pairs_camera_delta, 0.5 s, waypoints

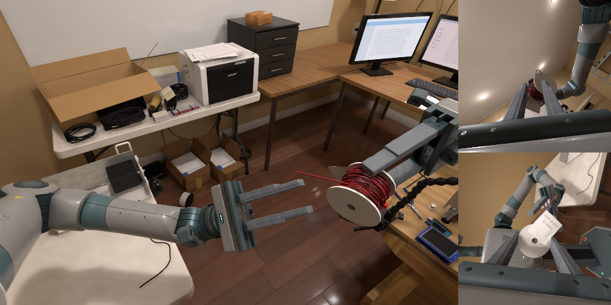R 226 47 402, -86 49 -11, 27 64 72, 73. L 116 75 411, 77 -35 -54, 24 93 -27, 33. Head 14 39. Camera 747, 0 -77 -63

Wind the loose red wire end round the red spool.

R: position x=+2 y=-29 z=+9 rotation rx=-5.5 ry=+13.7 rz=+5.3 grip=-10 | L: position x=+5 y=-8 z=+50 rotation rx=+48.1 ry=-21.2 rz=-22.2
